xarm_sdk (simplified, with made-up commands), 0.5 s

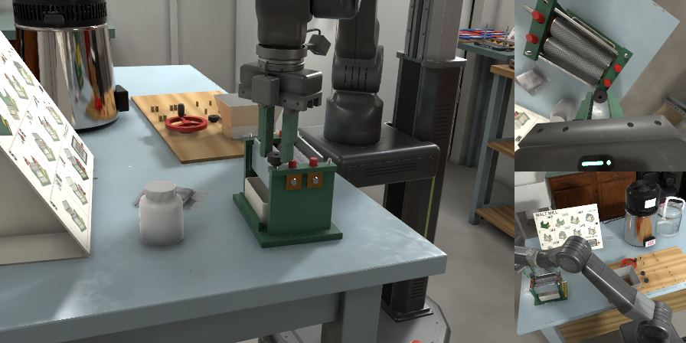R 497 511 977, 1 0 -100, -52 85 0, 26. Base. Camera 823 1241 1256, -35 -86 -36, -93 37 3
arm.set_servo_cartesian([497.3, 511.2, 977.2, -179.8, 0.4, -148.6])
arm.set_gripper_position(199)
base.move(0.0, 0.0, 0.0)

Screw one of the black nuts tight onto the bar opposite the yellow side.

arm.set_servo_cartesian([497.6, 512.2, 974.8, -179.7, 0.3, -173.1])
arm.set_gripper_position(1)
base.move(0.1, 0.0, 0.0)
